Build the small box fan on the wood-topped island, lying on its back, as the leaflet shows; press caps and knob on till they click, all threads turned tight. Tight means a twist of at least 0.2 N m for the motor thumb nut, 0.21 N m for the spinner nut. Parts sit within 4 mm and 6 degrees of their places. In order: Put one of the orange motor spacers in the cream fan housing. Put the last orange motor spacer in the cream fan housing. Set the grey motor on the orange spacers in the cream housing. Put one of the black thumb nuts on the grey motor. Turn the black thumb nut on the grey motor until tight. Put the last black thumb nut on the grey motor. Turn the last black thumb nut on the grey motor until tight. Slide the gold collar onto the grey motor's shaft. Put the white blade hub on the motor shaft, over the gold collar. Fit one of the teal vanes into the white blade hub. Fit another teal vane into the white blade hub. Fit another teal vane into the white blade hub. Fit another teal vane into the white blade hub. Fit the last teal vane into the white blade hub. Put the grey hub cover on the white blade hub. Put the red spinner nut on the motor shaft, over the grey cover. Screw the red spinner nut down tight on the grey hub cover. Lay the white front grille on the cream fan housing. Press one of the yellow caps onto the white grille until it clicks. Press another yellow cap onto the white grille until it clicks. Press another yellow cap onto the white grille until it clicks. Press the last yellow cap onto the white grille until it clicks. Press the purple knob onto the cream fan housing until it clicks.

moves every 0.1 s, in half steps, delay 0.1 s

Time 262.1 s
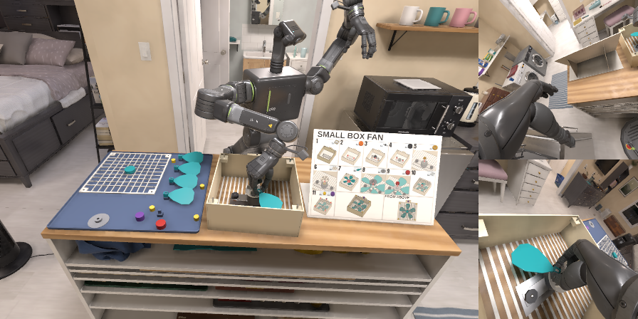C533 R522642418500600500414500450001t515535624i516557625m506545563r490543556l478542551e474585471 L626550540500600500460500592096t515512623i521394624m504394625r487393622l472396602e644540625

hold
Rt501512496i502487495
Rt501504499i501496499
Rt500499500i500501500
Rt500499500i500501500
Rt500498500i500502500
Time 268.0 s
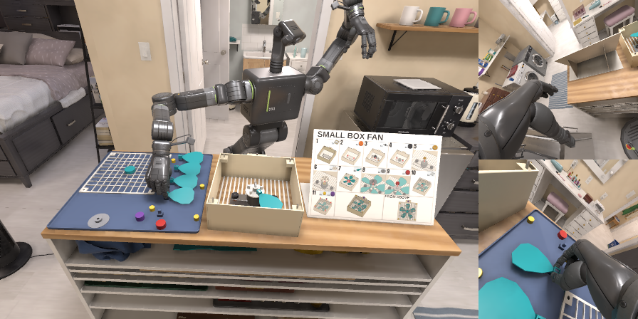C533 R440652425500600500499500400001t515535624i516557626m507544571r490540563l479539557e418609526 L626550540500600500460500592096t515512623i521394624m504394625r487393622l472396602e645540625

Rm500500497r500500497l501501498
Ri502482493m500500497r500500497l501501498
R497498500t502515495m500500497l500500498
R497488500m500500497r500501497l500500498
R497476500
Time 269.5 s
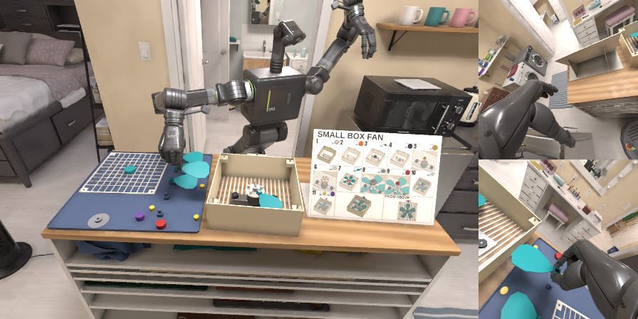C533 R457622425500600499504499400001t515535624i516557626m507545562r490543555l478542551e421602516 L626550540500600500460500592096t515512623i521394624m504394625r487393622l472396602e645540625

R636506502501488498500
R642512502501488498500
R641514504501488498500e551444433
R639512505500488500500e560442428
R635508504498488499500
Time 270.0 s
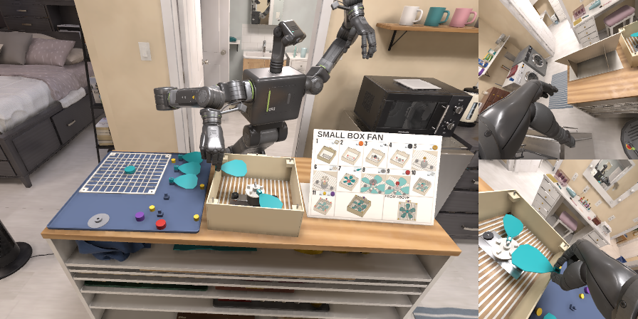C533 R490622425500600500513500401001t515535624i516557626m507545562r490543555l478542551e429592503 L626550540500600500460500592096t515512623i521394624m504394625r487393622l472396602e645540625

R631512503498488499500
R612518503500490497500
R591524503501492498500
R560540502501494498500
R534554501e531500474
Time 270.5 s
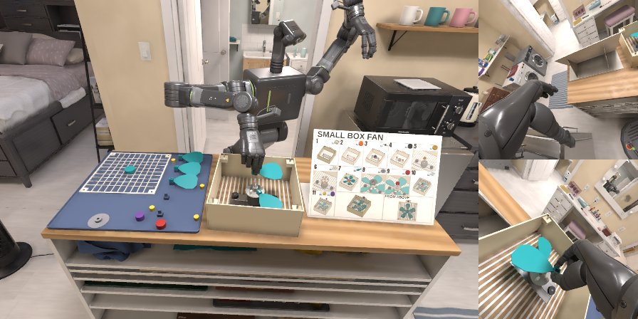C533 R520626425500600500522500402001t515535624i516557626m507545562r490543555l478542551e443584488 L626550540500600500460500592096t515512623i521394624m504394625r487393622l472396602e645540625

R513554501498498499500e520504483
R503542503e512504489
R497524503
hold
hold
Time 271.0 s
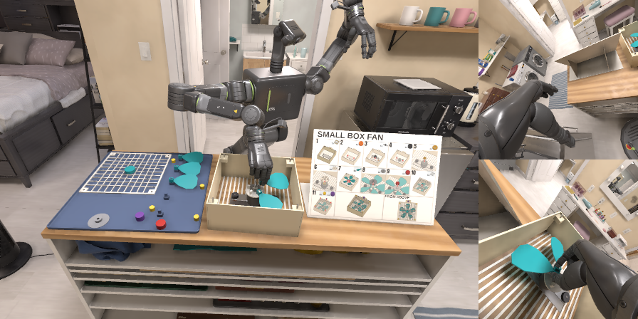C533 R525636425500600500524500403001t515535624i516557626m507545562r490543555l478542551e446585485 L626550540500600500460500592096t515512623i521394624m504394625r487393622l472396602e645540625

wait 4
R497500500
R500502500500502500500
R500506500
R499508502
R496508502
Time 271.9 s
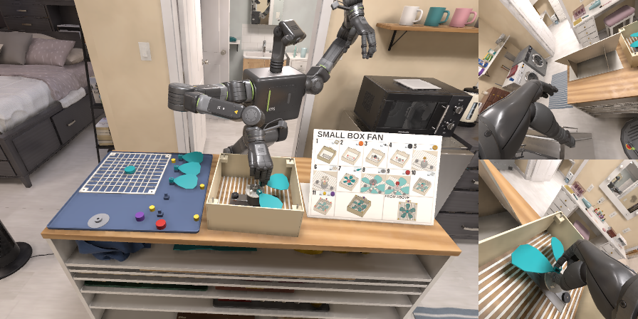C533 R526637425500600500523500403001t515535624i516557626m507545562r490543555l478542551e447585485 L626550540500600500460500592096t515512623i521394624m504394625r487393622l472396602e645540625

R496508502
R496510502
R497512500
R497512500
R497498500
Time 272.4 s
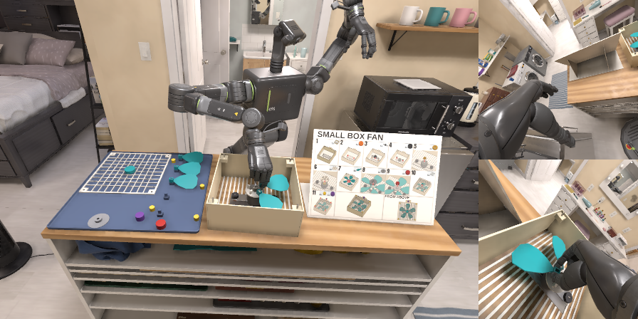C533 R525639425500600500523500403001t515535624i516557626m507545562r490543555l478542551e447586485 L626550540500600500460500592096t515512623i521394624m504394625r487393622l472396602e645540625

hold
hold
hold
hold
hold
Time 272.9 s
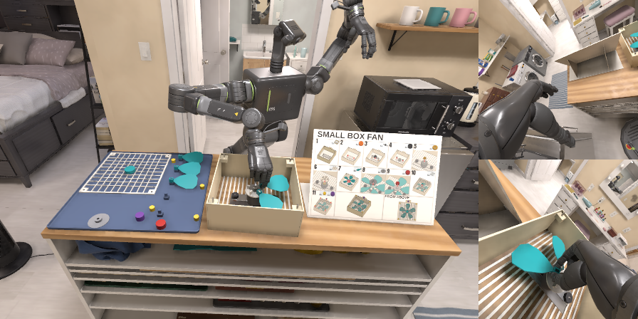C533 R526639425500600500523500403001t515535624i516557626m507545562r490543555l478542551e447586485 L626550540500600500460500592096t515512623i521394624m504394625r487393622l472396602e645540625

R496492502
R496486502
hold
hold
R499498502
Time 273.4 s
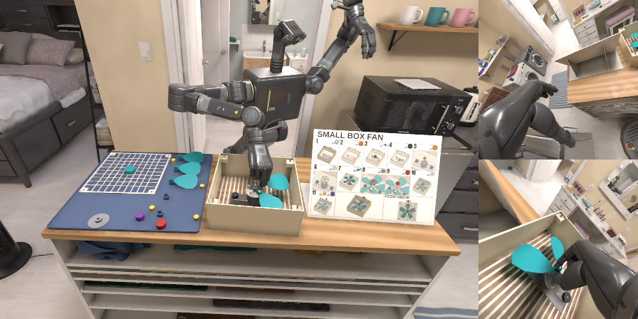C533 R525637425500600500523500403001t515535624i516557626m507545562r490543555l478542551e446585485 L626550540500600500460500592096t515512623i521394624m504394625r487393622l472396602e645540625

hold
hold
R496500502
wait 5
R497502500500498500500
R499504502500496500500
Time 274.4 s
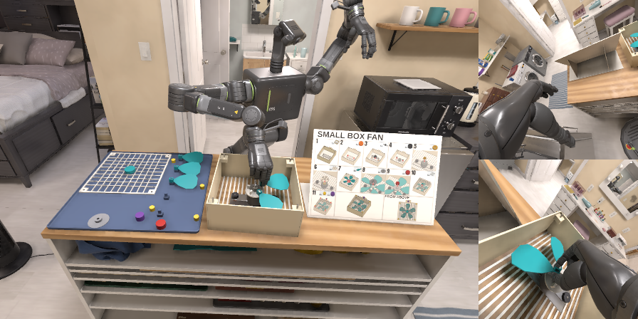C533 R525637425500600500523500403001t515535624i516557626m507545562r490543555l478542551e447585485 L626550540500600500460500592096t515512623i521394624m504394625r487393622l472396602e645540625

R497508503
R496508502
R496508502
R497506500
R496510502
